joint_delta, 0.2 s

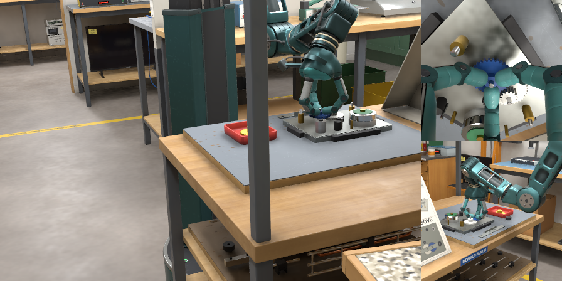R joints 22 17 99 -40 -103 -115, 423 -215 45, 1 0 -100, 19 98 0, 10, tips 0 -14 136, 12 7 136, -11 6 136. Torso joints 652. Base. Camera 1034 -1368 411, -61 73 -31, 78 63 -5

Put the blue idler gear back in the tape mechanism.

R500500497500502502501t500499500i500500501m500501501 B500500500
